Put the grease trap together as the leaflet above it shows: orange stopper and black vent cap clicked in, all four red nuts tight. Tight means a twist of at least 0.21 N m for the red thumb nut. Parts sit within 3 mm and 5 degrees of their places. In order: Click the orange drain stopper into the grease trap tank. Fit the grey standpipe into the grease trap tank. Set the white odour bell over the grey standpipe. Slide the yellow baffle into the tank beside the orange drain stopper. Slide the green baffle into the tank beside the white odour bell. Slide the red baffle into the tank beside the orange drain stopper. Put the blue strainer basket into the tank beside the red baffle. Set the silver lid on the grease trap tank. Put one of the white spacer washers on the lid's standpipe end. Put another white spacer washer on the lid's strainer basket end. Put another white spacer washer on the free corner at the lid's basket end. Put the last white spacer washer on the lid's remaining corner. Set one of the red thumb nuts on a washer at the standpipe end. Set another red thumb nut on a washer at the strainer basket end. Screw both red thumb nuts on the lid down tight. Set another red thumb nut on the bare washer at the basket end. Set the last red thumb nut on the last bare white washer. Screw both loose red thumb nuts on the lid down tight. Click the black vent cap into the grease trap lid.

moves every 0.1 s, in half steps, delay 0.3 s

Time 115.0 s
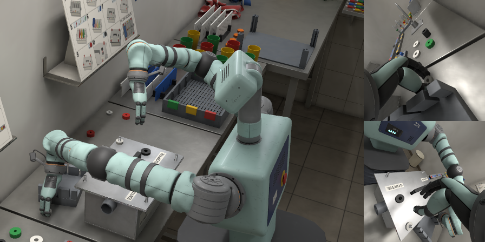C532 R495751652500600497507497400031t513517604i520561605m506561606e547730715 L432811604500600500501500600019t513478605i520447606m505446606e476741574

Lt501487497m500505498
Lt501487497i499506499
Lm499506498
Li499506498
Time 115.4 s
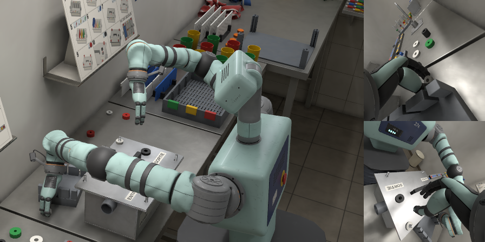C532 R495751652500600497507497400031t513517604i520561605m506561606e547730715 L432812605500600500501500600017t513477604i520447605m506447605e476741574

hold
hold
L504482495
L509462491e490480485
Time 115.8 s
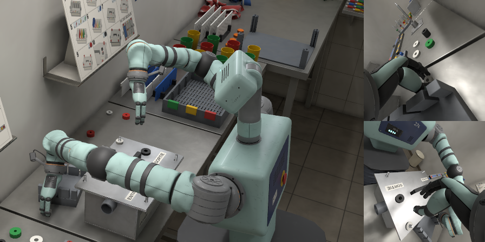C532 R495751652500600497507497400031t513517604i520561605m506561606e547730715 L432812605500600500501500600016t513476604i520448605m505447605e476741574

L519440481
L533420472
L542402473
L547392482499500498500
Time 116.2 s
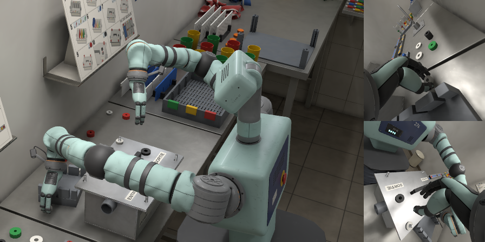C532 R495751652500600497507497400031t513517604i520561605m506561606e547730715 L433806604499600500501500600016t513476604i520448605m505447605e475738572

L550388496
L550388514
L552396529
L553410536
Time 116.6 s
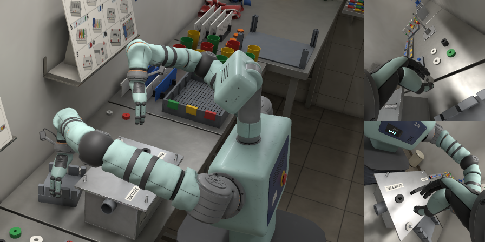C532 R495751651500600497507497400031t513517604i520561605m506561606e547730715 L443782600499600501502499600016t513476604i520448605m505447605e474715560

L550440526
L545470508
L534496491e494504489
L523514479t500488496
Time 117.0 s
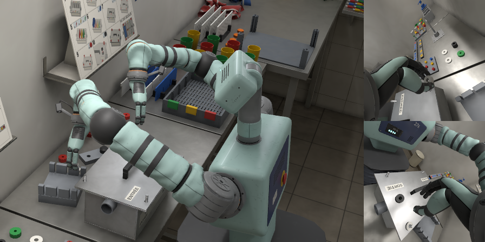C532 R495751652500600497507497400031t513517604i520561605m506561606e547730715 L454763606499600500502500600016t513476604i520448605m505447605e480702563

L512514480
L505506488
hold
hold
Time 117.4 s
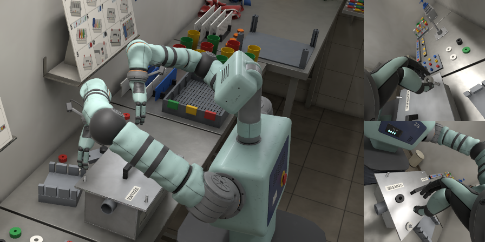C532 R495751652500600497507497400031t513517604i520561605m506561606e547731715 L459765604499600500502500600016t513476604i520448605m505447605e479703559

hold
hold
hold
L502508499499500498500
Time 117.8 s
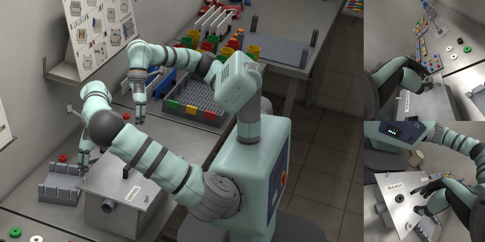C532 R495751652500600497507497400031t513517604i520561605m506561606e547731715 L459765603500600500501500600016t513476604i520448605m505447605e478703559

L502520499496500497500
L502522499
L504518498
L503516496
L501512497
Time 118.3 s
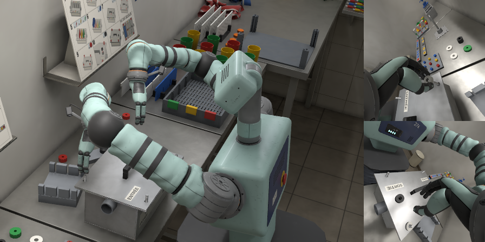C532 R495751652500600497507497400031t513517604i520561605m506561606e547731715 L459768603501600498501502600016t513476604i520448605m505447605e478705560

hold
L504500498
hold
hold
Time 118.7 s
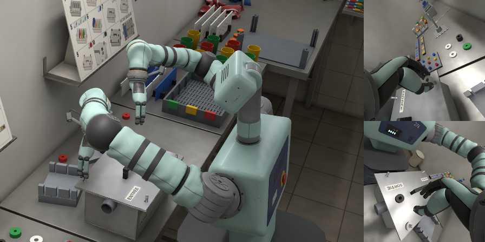C532 R495751652500600497507497400031t513517604i520561605m506561606e547731715 L459772604501600498502502600016t513476604i520448605m505447605e477707560

L501508497
L501520497t500491498i499505499m500505498
L501520497t500497499i500502499m500502499
L501514497t500501500i500499500m500499500
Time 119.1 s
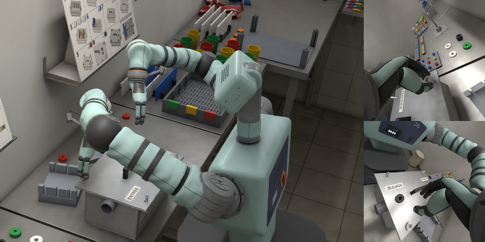C532 R495751652500600497507497400031t513517604i520561605m506561606e547731715 L460772604501600498501502600016t513476604i520448605m505447605e476708560

L503506496t500501500
Lt500501500i500498500m500498500
Lt500502500i500497500m500497500
L502498499t500505500i500494500m500493500
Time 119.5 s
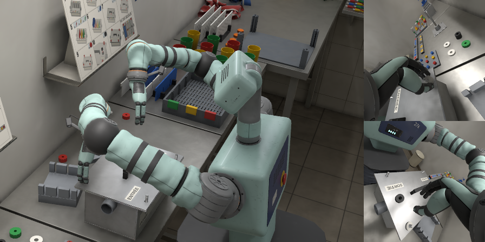C532 R495751652500600497507497400031t513517604i520561605m506561606e547731715 L459777604501600498501502600019t513478604i521447605m505446605e475710560

Lm500494500
Lm501497500
Lt500503501
hold
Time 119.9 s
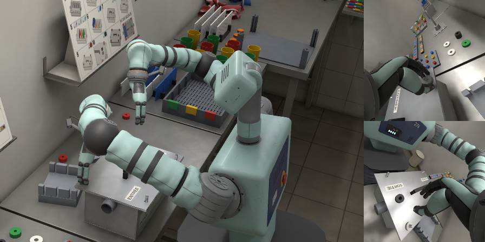C532 R495751652500600497507497400031t513517604i520561605m506561606e547731715 L460777604501600498501502600026t513480604i521442605m505441605e475711561

R501494497t499499500i500502500m500501499 L501494497t500502501
R496476500500502500500 L501480497t500502500
R487456505500508500500m500501500 L503464496t500499500
R469440514502518499500 L503456494
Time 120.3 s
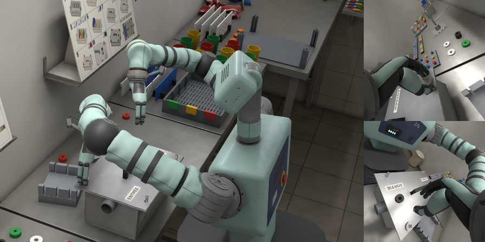C532 R495751652500600497507497400031t513517604i520561605m506561605e547730714 L460777604501600498501501600031t512483605i521440605m506440605e476710560

R453438522503526501500 L502452487
R450476529503532501500 L501450468
R450524533503536501500 L498452445
R456570532503532501500 L495452421
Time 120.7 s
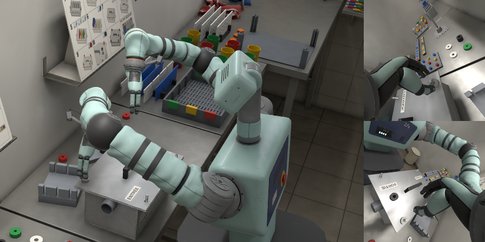C532 R488740655500600498495498400033t513517604i520562605m506562605e545724712 L460768602501600499501501600030t513483605i521440605m506440605e478704559

R464602526503528501500 L489454406
R468614517503522501500 L484460414500500500500e511476426
R469616510501516502500 L481468433
R464616505501514502500 L484474457
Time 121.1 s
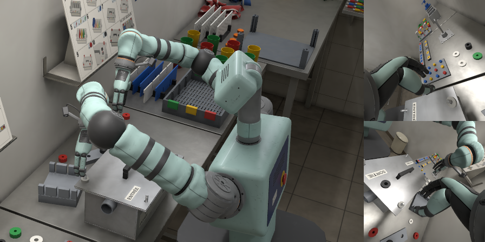C532 R477754663500600499471499404033t512517604i520562605m506562605e545731714 L458758587501600499502501600030t513482605i521440605m506440605e480695544

R458616502500512500500 L491480475499500503500
R449610497501508502500 L497488490
R441602491501506502500 L501494497500500500500
R428588484501506502500
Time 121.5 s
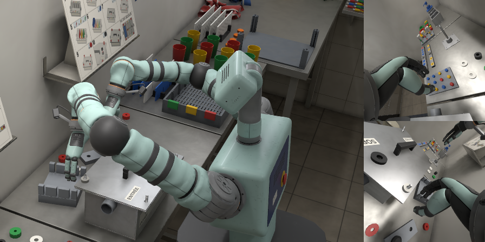C532 R470777664500600500461500408033t512517604i520562605m506562605e545741713 L455753577501600499502500600030t513482605i521440605m506440605e482692535

R421572478
R432546479
R453522484
R477506492
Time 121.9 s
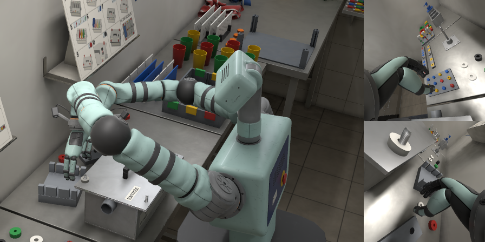C532 R453800662501600499457500410033t512517604i520562605m506562605e531754700 L454752576500600500502500600030t513482605i521440605m506440605e483691534

R495498496
hold
hold
hold
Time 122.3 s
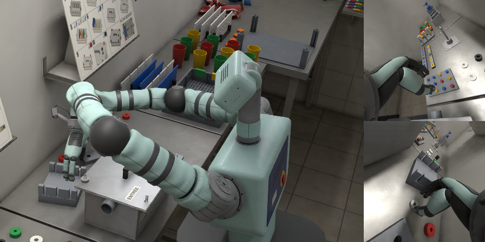C532 R446804660500600500457500410033t512517604i520562605m506562605e526755693 L454752576500600500502500600030t513482605i521440605m506440605e483691534

hold
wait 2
R504496500 L503498501
hold
R504496500
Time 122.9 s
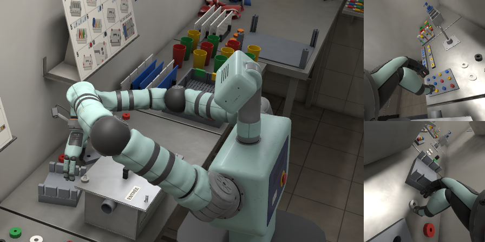C532 R446804660500600500457500410033t512517604i520562605m506562605e526755693 L454752576500600500502500600030t513482605i521440605m506440605e483691534

hold
hold
R503514501502502499500
R503530501t500502500i500498500m500497500
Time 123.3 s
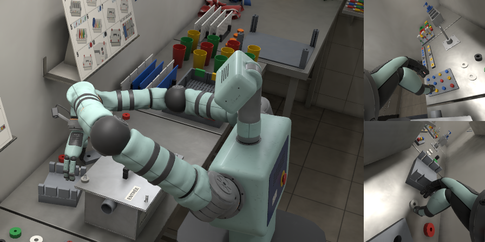C532 R446804660500600500457500410033t512517604i520562605m506562605e526755693 L454752576500600500502500600030t513482605i521440605m506440605e483691534

R504532498t500505500i500496500m500495500
R504528498m500495500
R504514500t500504500i500496500m500495500
Rt500503500i500496500m500495500
